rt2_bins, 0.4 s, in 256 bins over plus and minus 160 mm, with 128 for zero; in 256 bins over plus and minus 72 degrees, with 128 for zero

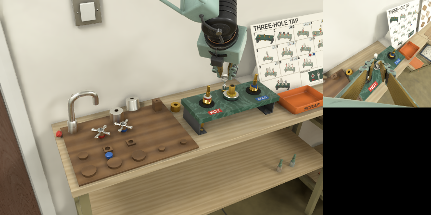R 1188 203 195, 45 43 -78, 66 -75 -3, 24. Camera 588 -576 720, 35 74 -57, 91 -42 1

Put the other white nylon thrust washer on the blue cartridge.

0 195 131 129 128 128 106 233
